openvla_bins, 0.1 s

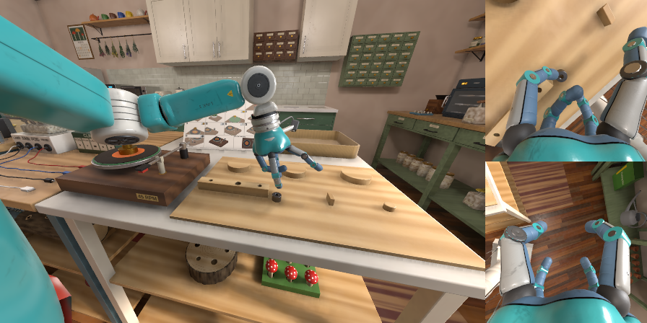R 533 -24 -83, 40 69 60, 36 49 -80, 76, tips 0 -45 123, 44 0 123, 0 44 123, -45 0 123. L 88 42 399, 27 90 33, 94 -19 -27, 63, tips 0 94 110, 25 0 123, 0 18 93, -25 0 123. Base. Head 40 23. Camera 267, 0 -92 -39

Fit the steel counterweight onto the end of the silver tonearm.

128 128 128 128 128 128 153 128 128 128 128 128 128 128 128 128 128 128 128 128 129 128 128 128 128 135 128 128 128 128 128 128 128 128 129 128 128 128 128 128 128 128 128
